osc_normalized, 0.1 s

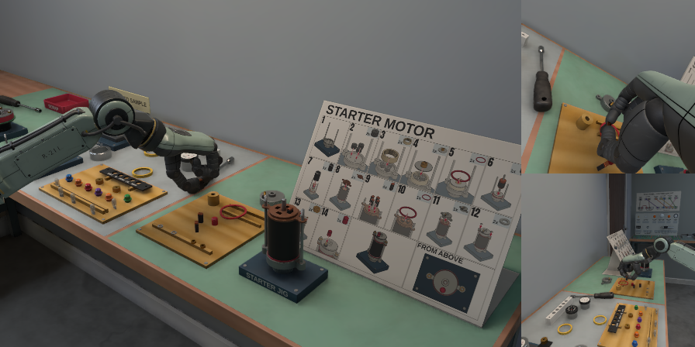R 524 316 73, 20 12 -97, 79 57 23, 0, tips 22 44 128, 25 69 131, 8 54 76, -13 51 68. Base. Camera 764 -689 580, -10 90 -42, 99 11 -1

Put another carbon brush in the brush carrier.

[0.079, -0.079, 0.080, -0.062, 0.002, 0.027, 0.99, 0.000, 0.000, 0.000, 0.000, 0.000, 0.000, 0.000, 0.000, 0.000, 0.000, 0.000, 0.000, 0.000, 0.000, 0.000]
